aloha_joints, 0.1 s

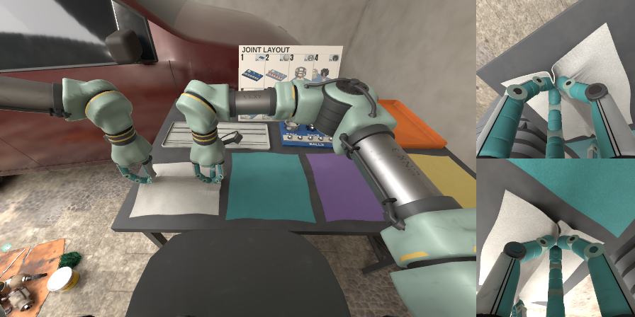R joints 94 2 -91 94 -118 107 58, 423 79 49, -4 0 -100, -100 1 4, 4, tips 0 -10 147, 8 6 147, -9 5 148. L joints -53 133 42 118 -94 75 34, 422 274 49, -4 0 -100, 100 -1 -4, 4, tips 0 10 147, 8 -6 147, -8 -6 148. Torso joints 241. Base. Head 0 47. Camera 105 2 476, 68 0 -73, 0 -100 0
[-0.928, 2.329, 0.738, 2.055, -1.649, 1.315, 0.599, 0.03, 0.000, 0.010, 0.147, 0.008, -0.006, 0.147, -0.008, -0.006, 0.148, 1.646, 0.038, -1.596, 1.636, -2.055, 1.870, 1.009, 0.03, 0.000, -0.010, 0.147, 0.008, 0.006, 0.147, -0.009, 0.005, 0.148, 0.241, 0.000, 0.000, 0.000, 0.001, 0.821]

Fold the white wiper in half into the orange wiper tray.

[-0.921, 2.329, 0.739, 2.055, -1.644, 1.321, 0.594, 0.00, 0.000, 0.006, 0.146, 0.007, -0.004, 0.147, -0.007, -0.004, 0.147, 1.651, 0.038, -1.594, 1.636, -2.051, 1.874, 1.007, 0.00, 0.000, -0.007, 0.145, 0.007, 0.004, 0.147, -0.007, 0.004, 0.147, 0.241, 0.000, 0.000, 0.000, 0.000, 0.821]
